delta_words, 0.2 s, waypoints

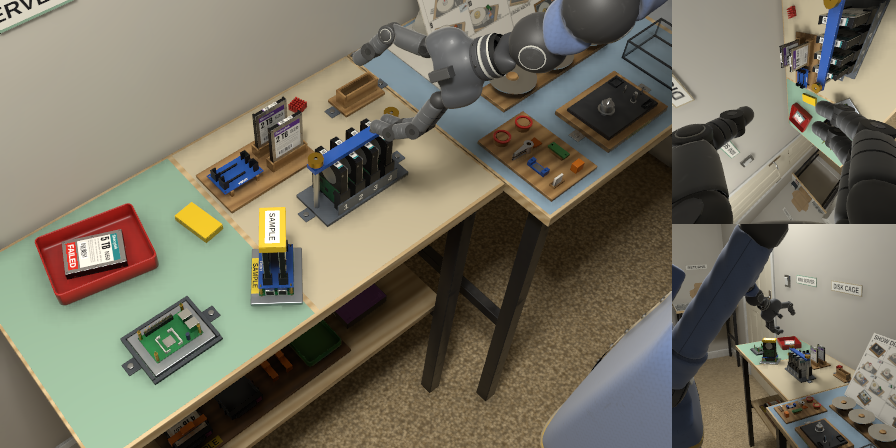R 62 879 927, -76 58 28, 34 73 -59, 80, tips 0 -52 176, 15 51 178, -15 51 178. Camera 1170, 0 79 61, 100 0 0

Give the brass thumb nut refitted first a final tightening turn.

done
